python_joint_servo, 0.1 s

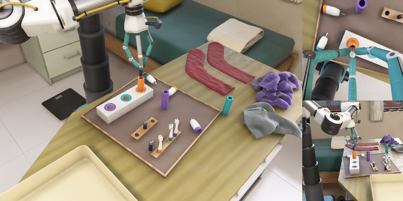R joints 49 34 -69 116 -127 96 -11, 382 -30 163, 11 5 -99, -11 -99 -6, 9, tips 0 -11 198, 10 5 198, -9 5 198. Torso joints 534. Camera 961 -552 690, -52 53 -67, 69 73 4
arm.servo_j([0.856, 0.589, -1.205, 2.027, -2.221, 1.674, -0.198])
arm.gripper.move(0.009)
arm.move_thumb(0.000, -0.011, 0.198)
arm.move_index(0.010, 0.005, 0.198)
arm.move_middle(-0.009, 0.005, 0.198)
torso.move(0.534)

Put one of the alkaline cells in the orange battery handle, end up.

arm.servo_j([0.850, 0.592, -1.209, 2.033, -2.236, 1.663, -0.195])
arm.gripper.move(0.000)
arm.move_thumb(0.000, -0.003, 0.195)
arm.move_index(-0.002, -0.001, 0.193)
arm.move_middle(0.003, -0.001, 0.193)
